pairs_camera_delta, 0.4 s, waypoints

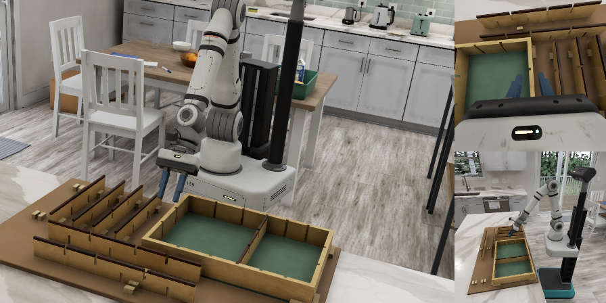R -158 120 1527, -26 94 -24, -95 -20 26, 34. Base. Camera 835, 11 -92 -38

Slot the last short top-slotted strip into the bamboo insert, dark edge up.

position x=-143 y=-16 z=+40 rotation rx=-5.4 ry=-0.9 rz=+2.6 | base forward=+0 left=+0 turn_left=+0.0
